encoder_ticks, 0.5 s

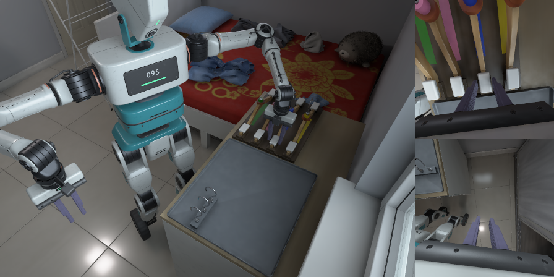R joints 116 77 -107 108 -82 96 -159, 398 -404 1029, 0 0 -100, 17 -99 0, 26. L joints 87 83 -110 105 83 -68 -42, 368 454 837, 0 0 -100, 91 41 0, 42. Torso joints 396. Base. Camera 988 -308 1772, -60 38 -70, 55 84 -2
3366,2925,829,3279,1115,3140,237,26,3040,2992,793,3245,2995,1276,1568,42,396,0,0,2048

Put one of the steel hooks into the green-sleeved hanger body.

3365,2925,829,3279,1115,3139,237,26,3079,2950,859,3331,3010,1172,1835,42,396,0,0,2048
